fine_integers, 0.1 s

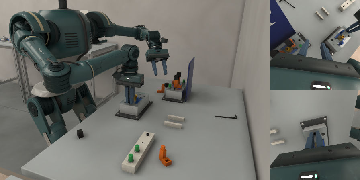R 427 -48 69, -1 0 -100, -99 -14 1, 9. L 467 187 143, 45 -46 -77, -72 -70 0, 40. Base. Camera 868 -778 438, -46 81 -35, 87 50 1
42733,-4752,6890,23663,-20645,-99,881,46685,18690,14277,25085,-10598,9100,3993,0,0,0

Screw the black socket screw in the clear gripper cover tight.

42652,-4794,7089,26809,-16334,-94,2381,46623,18681,14286,25086,-10601,9110,3993,2,-6,-1
